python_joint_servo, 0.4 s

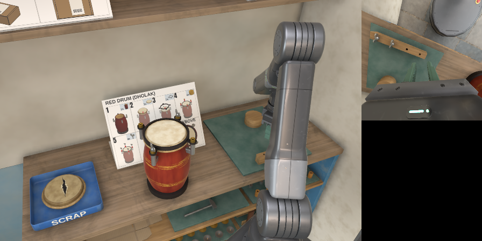R joints 46 37 92 0 51 -54, 340 -376 178, 0 1 -100, -13 99 1, 28. Torso joints 474. Base. Camera -112 510 967, 59 -52 -62, -66 -75 0
arm.servo_j([0.794, 0.643, 1.613, 0.009, 0.892, -0.935])
arm.gripper.move(0.028)
torso.move(0.474)
base.move(0.000, 0.000, 0.000)

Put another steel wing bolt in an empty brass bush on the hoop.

arm.servo_j([0.956, 0.839, 1.440, -0.006, 0.859, -0.545])
